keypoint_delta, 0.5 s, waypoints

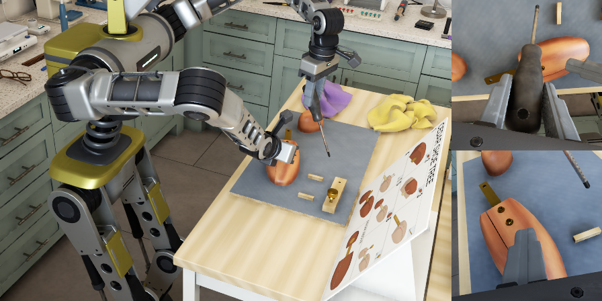R 191 791 1225, 46 53 71, 84 1 -55, 0. L 252 670 1288, -5 100 3, -65 -1 -76, 33. Base. Camera 876, 2 55 84, 100 -4 0

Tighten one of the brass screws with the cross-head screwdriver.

R502504502502498499501498499 L505471487431474515379473515 B500500500
